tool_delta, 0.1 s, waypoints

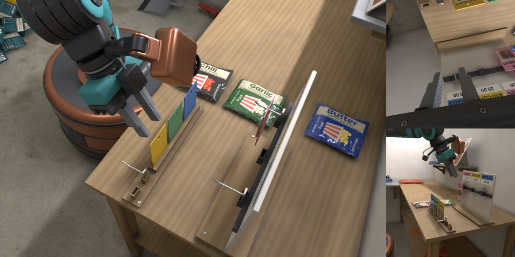R -45 449 306, 47 85 -23, 44 0 90, 28. Camera 730, 6 83 55, 100 -7 0

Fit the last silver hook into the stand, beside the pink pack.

R576500453500498500500
